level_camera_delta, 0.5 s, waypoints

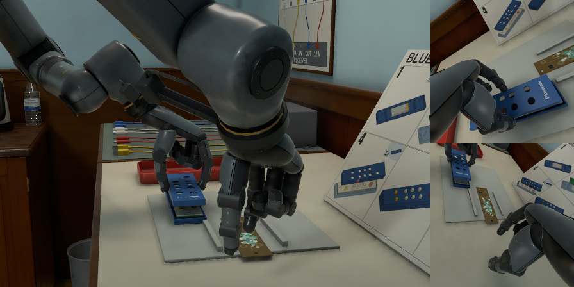R 33 200 539, -12 99 7, 50 0 86, 27, tips 17 16 124, 26 76 125, 6 43 75, -13 40 66. L -52 228 849, 3 99 -10, -94 0 -35, 28, tips 15 -14 123, 26 -73 125, 6 -45 64, -14 -43 56. Camera 275, 0 19 98, 100 0 0

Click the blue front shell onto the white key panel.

R500500500500500500501t500500500i500500500m500501500r500500500 L500512491500499500485t504475495i498523493m500501501r500500500
